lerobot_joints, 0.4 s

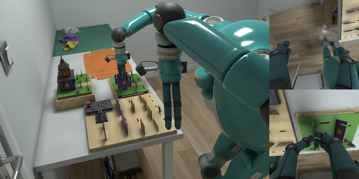R joints 103 78 -86 101 -83 80 -59, 504 -302 76, -1 -4 -100, 24 -97 3, 0, tips 0 -8 145, 12 7 147, -12 7 146. L joints 91 101 -34 127 -58 107 -32, 329 308 272, 0 0 -100, 0 -100 0, 126, tips 0 75 145, 12 -74 147, -12 -74 147. Torso joints 427. Base. Camera 392 857 631, 4 -88 -48, -100 -1 -7
{"right_j1.pos": 103.4, "right_j2.pos": 78.3, "right_j3.pos": -85.6, "right_j4.pos": 101.4, "right_j5.pos": -83.0, "right_j6.pos": 79.7, "right_j7.pos": -58.7, "right_grip.pos": 0, "right_thumb_x.pos": 0.0, "right_thumb_y.pos": -8.5, "right_thumb_z.pos": 144.9, "right_index_x.pos": 11.5, "right_index_y.pos": 6.8, "right_index_z.pos": 146.6, "right_middle_x.pos": -11.5, "right_middle_y.pos": 7.1, "right_middle_z.pos": 146.3, "left_j1.pos": 91.2, "left_j2.pos": 100.6, "left_j3.pos": -34.5, "left_j4.pos": 126.6, "left_j5.pos": -57.6, "left_j6.pos": 106.8, "left_j7.pos": -31.7, "left_grip.pos": 100, "left_thumb_x.pos": 0.0, "left_thumb_y.pos": 75.1, "left_thumb_z.pos": 145.4, "left_index_x.pos": 11.5, "left_index_y.pos": -74.0, "left_index_z.pos": 146.6, "left_middle_x.pos": -11.5, "left_middle_y.pos": -74.0, "left_middle_z.pos": 146.6, "t1.pos": 427.3, "forward.pos": 0.0, "left.pos": 0.0, "turn_left.pos": 0.0}

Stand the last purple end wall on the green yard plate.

{"right_j1.pos": 102.9, "right_j2.pos": 78.1, "right_j3.pos": -85.8, "right_j4.pos": 101.4, "right_j5.pos": -83.4, "right_j6.pos": 79.1, "right_j7.pos": -58.6, "right_grip.pos": 0, "right_thumb_x.pos": 0.0, "right_thumb_y.pos": 9.4, "right_thumb_z.pos": 135.3, "right_index_x.pos": 11.5, "right_index_y.pos": -7.6, "right_index_z.pos": 139.7, "right_middle_x.pos": -11.5, "right_middle_y.pos": -6.9, "right_middle_z.pos": 139.5, "left_j1.pos": 91.2, "left_j2.pos": 100.6, "left_j3.pos": -34.5, "left_j4.pos": 126.6, "left_j5.pos": -57.6, "left_j6.pos": 106.8, "left_j7.pos": -31.7, "left_grip.pos": 100, "left_thumb_x.pos": 0.0, "left_thumb_y.pos": 75.1, "left_thumb_z.pos": 145.4, "left_index_x.pos": 11.5, "left_index_y.pos": -74.0, "left_index_z.pos": 146.6, "left_middle_x.pos": -11.5, "left_middle_y.pos": -74.0, "left_middle_z.pos": 146.5, "t1.pos": 427.4, "forward.pos": -0.2, "left.pos": -0.2, "turn_left.pos": 0.0}
